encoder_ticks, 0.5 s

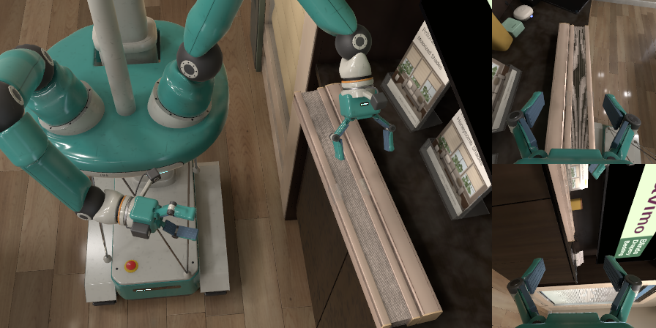R joints -18 54 121 126 67 -88, 463 166 966, 30 95 -3, 8 0 100, 96. L joints 57 -7 118 49 33 89, 374 525 1052, 70 9 -71, 13 -99 0, 96. Torso joints 524. Camera 1011 189 2004, -55 8 -83, 10 99 2
1842,2664,3430,3476,2809,1045,96,2694,1968,3389,2603,2421,3059,96,524

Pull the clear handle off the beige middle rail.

1822,2705,3418,3521,2842,962,96,2694,1969,3388,2603,2422,3059,96,524
